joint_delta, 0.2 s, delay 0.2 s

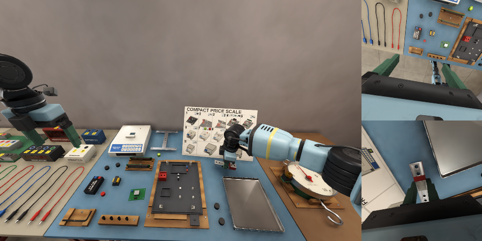R joints 90 33 -97 76 -95 75 -34, 539 -219 54, 0 0 -100, -98 21 0, 24. L joints -7 125 23 109 122 -80 28, 385 392 338, 0 0 -100, 0 -100 0, 110. Torso joints 505. Base. Camera 119 3 600, 84 3 -55, 3 -100 0

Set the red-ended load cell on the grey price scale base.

R500461512528486520852476 B500500500
